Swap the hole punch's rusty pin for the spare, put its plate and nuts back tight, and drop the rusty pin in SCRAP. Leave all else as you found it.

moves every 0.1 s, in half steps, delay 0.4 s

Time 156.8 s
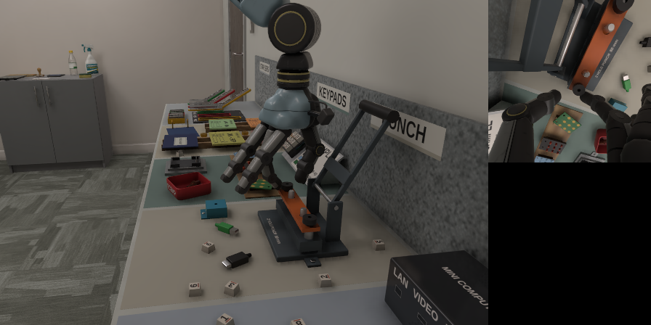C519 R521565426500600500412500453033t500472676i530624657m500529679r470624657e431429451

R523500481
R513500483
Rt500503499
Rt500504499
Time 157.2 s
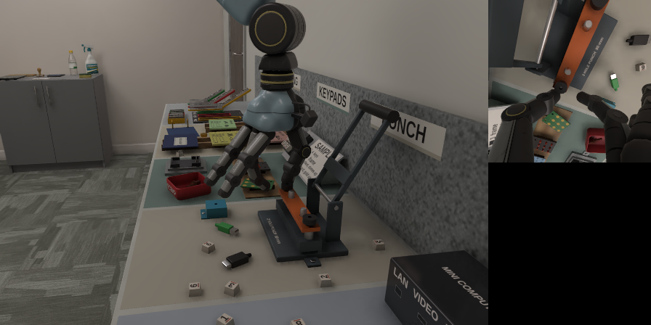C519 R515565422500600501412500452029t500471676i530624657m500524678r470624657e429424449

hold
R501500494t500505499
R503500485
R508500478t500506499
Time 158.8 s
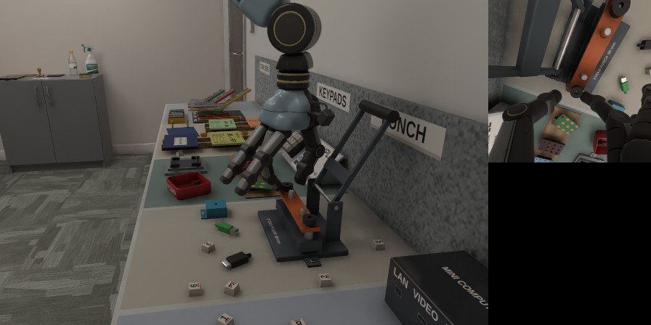C519 R521565425500600500412500453034t500473675i530624657m500530679r470624657e432429450

R523502485
R524500477m500502500
R518498468
R518500466
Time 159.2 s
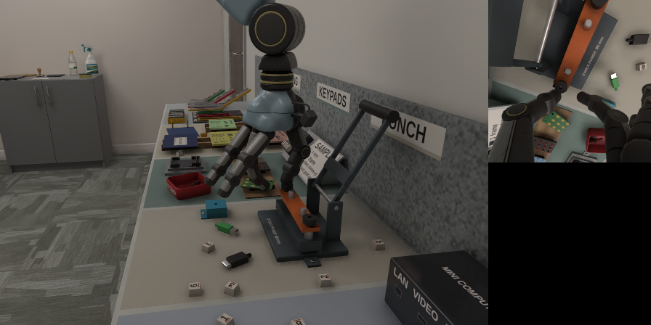C519 R514565422500600501412501452029t500471676i530624657m500524678r470624657e428423449

R532500479t500501500
R542500498
R522502520
R495500526500498500500
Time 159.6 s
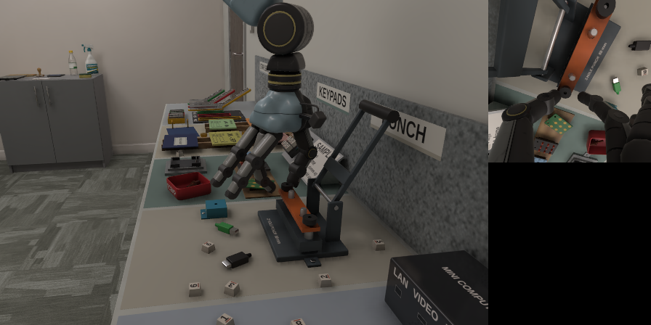C519 R517565421500600501412500452030t500472676i530624657m500525678r470624657e431425447

R485500515500484498500
R489500508500472498500m500498500
R491500504500466500500
R494500501500464500500
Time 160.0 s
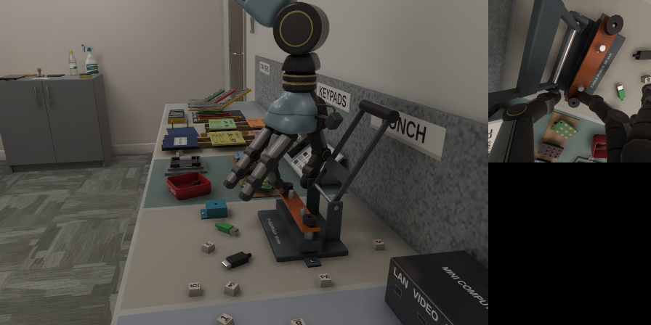C519 R523565419499600501412500453031t500472676i530624657m500526678r470624657e434429447

R493500497500464500500
R495500495500468500500e500494490
R497500495500482500500
R498500498500494500500
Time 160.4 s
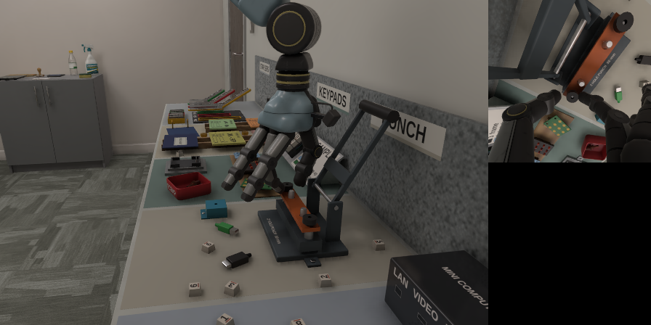C519 R521565421500600500421500439030t500472676i530624657m500526678r470624657e432427446

hold
R500500498t500502500m500498500
Rt500505500m500495500
Rt500505500
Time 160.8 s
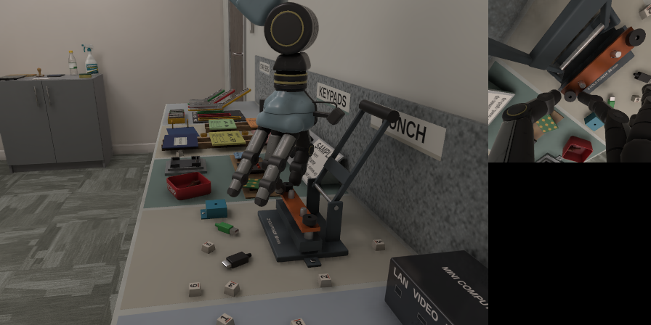C519 R520565421500600500436500423029t500472676i530624657m500525678r470624657e432425444

Rt500505500m500495500
Rt500505500m500495500
Rt500505500m500500501
Rt500504498i500499501m500493497
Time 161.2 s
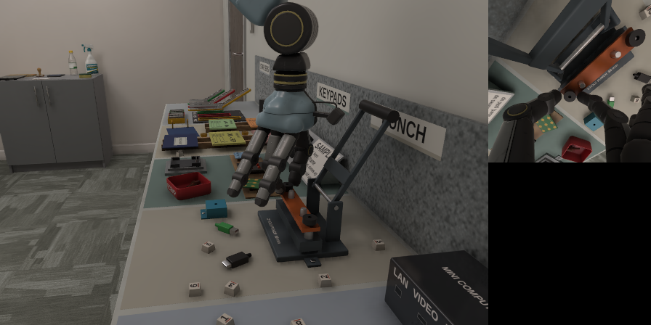C519 R520565420500600500436500423026t500474676i530624657m500523678r470624657e432425444

Rt500511495i500495504m500481492r500496503
Rt500518492i500493506m500471486r500492506
Rt500518492i500492506m500471486r500492506
Rt500519492i500492506r500492506
Ri500492506r500492506
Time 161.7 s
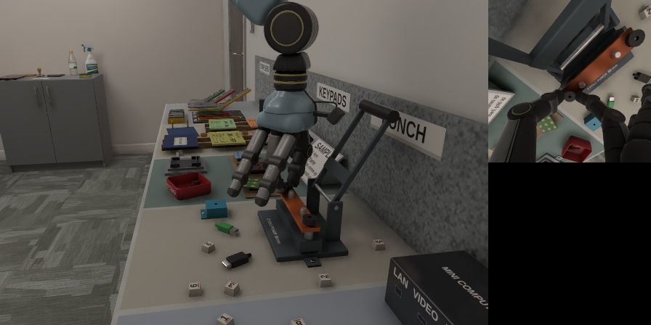C519 R520565420500600500436500423018t500478676i530624657m500520678r470624657e432425444

Ri500492505r500492505
Ri500492505r500492505
R500500500500502500500i500492505r500492505
R500500500500514500500i500492505r500492505
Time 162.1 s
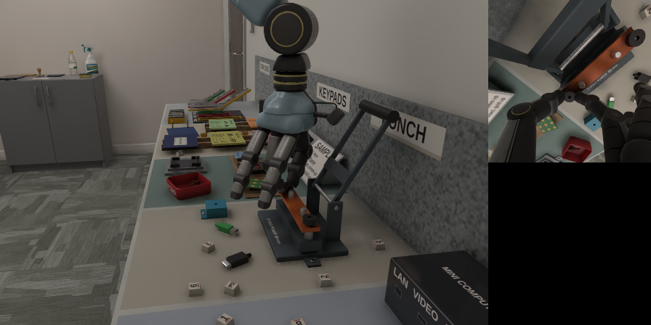C519 R520565420500600500436500423015t500479675i530615665m500518677r470614665e432425444

R500498500500526500500i500492504r500492505
R500498500500532500500i500491504r500493503
R500500500500534500500
R500500500500532500500
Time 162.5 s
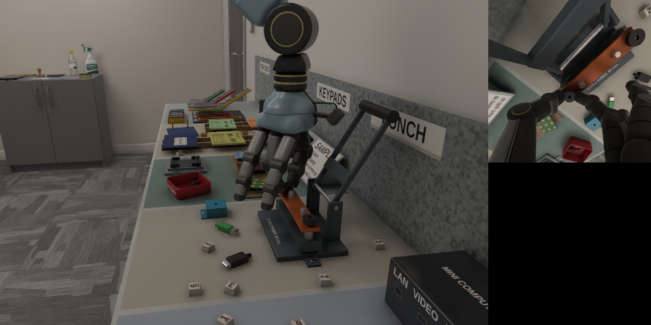C519 R520566420500600500435500424015t500480675i530605671m500518677r470605671e432425444

R500498500500532500500i500498501r500498501
R500498500502534500500
R500500500500534500500
R500498500500534500500
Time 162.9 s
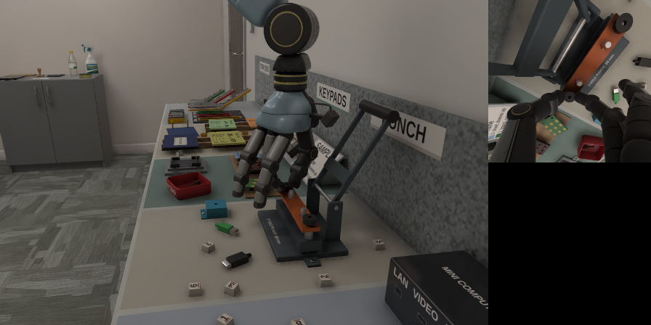C519 R520566420500600500419500441015t500480675i530596675m500518677r470596675e432427447

R500498500500532500500
R500500500500520500500
hold
R500498500500502500500
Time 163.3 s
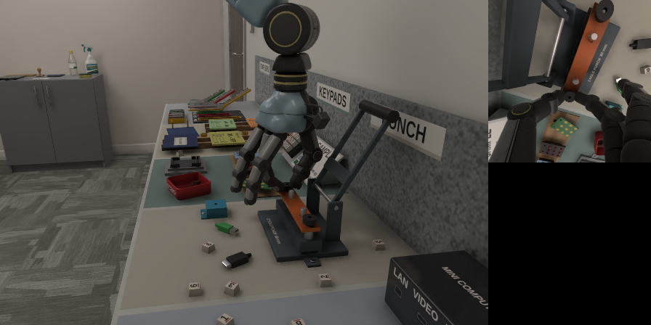C519 R520566420500600500408500461015t500480675i530594676m500518677r470595676e432428450

hold
hold
hold
hold
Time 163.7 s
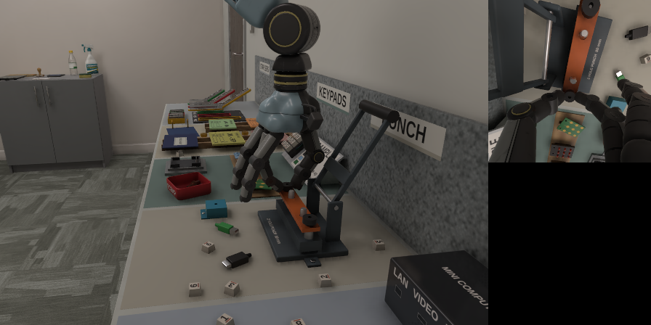C519 R520565420500600500404500471015t500480675i530594676m500518677r470595676e431429452

hold
Rt500513495m500479492
Rt500504499m500494498
Rt500499500m500501500
hold
Rt500499500
Rm500500499
Rt500497500i500502499m500503500r500502499
Rt500494500i500513494m500506500r500512494
Rt500493500i500520489r500517491
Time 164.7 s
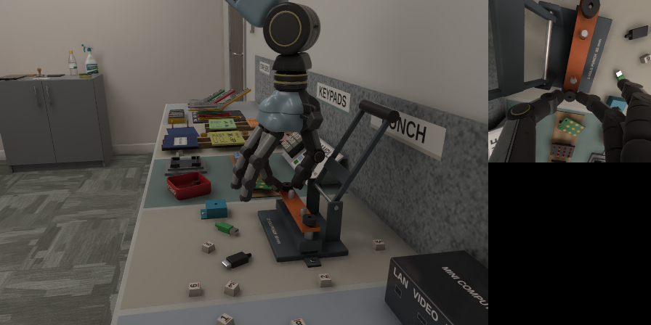C519 R520565420500600500404500472020t500478676i530594676m500521678r470595676e431429452

Rt500496500r500517490
Ri500516489m500501500r500516489
Ri500512491r500513490
R500494500i500509493r500510492
R500480500
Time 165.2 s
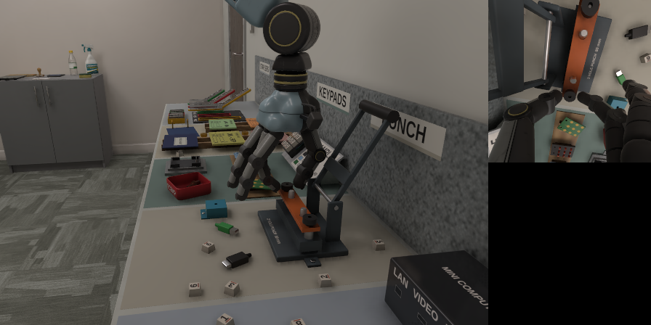C519 R520565420500600500404500472029t500473676i530606671m500525678r470605672e431429452

R496462499i500502498
R487444498501500496500i500501499r500501499
R473434497502500491500t500497500m500502500
R454440493504500479500t500494500m500506500e429428511
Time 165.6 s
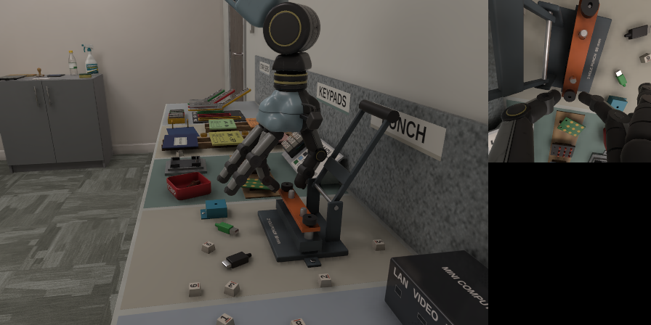C519 R520565420500600500404500472032t500472676i530622659m500527678r470622660e431429452

R435456491504500469500t500491500m500509500e412422518
R423470491505500464500t500489500m500511500e406420509
R420472488505500464500t500488500m500512500e410420490
R425478485504502469500t500488500m500512500e422430477
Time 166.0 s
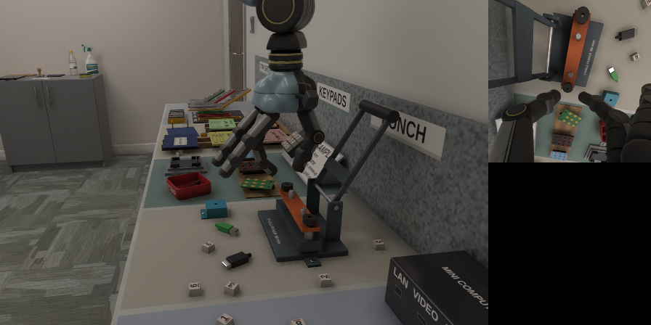C519 R517555420503600501404503472032t500471676i530624657m500527678r470624657e425421451

R434480489502502471500t500487500m500512500e434434456
R447486492503500477500e449444443
R457488490502500481500
R466490493501500485500
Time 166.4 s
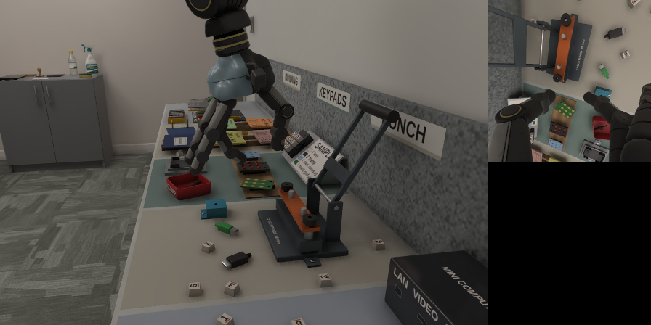C519 R503547418527596505408528472055t500460676i530625657m500538678r470625657e406404452

R479494498
hold
hold
hold
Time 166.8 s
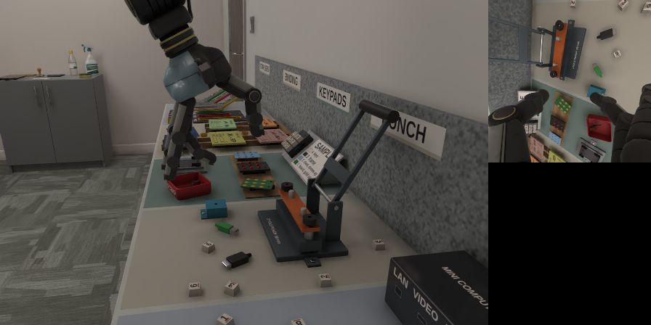C519 R492544416544589507414545474077t500449676i530625657m500549678r470625657e395392441

hold
hold
hold
hold
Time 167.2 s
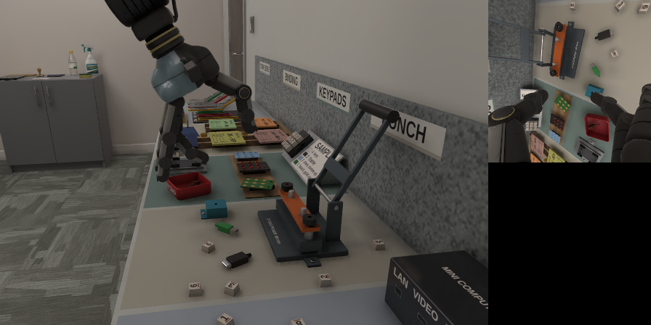C519 R489543416547588507416547474079t500448676i530625657m500550678r470625657e393390439

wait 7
R500502500
hold
R500500500
hold
hold
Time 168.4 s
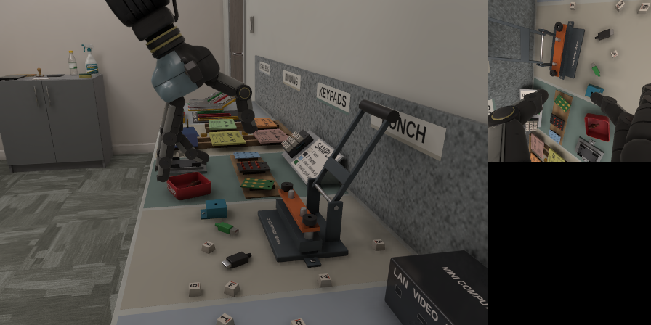C519 R489543416547588507416547474079t500448676i530625657m500550678r470625657e393390439

hold
hold
hold
hold
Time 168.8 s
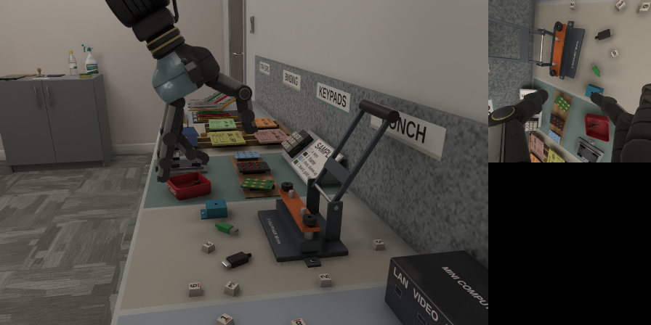C519 R489543416547588507416547474079t500448676i530625657m500550678r470625657e393390439

done
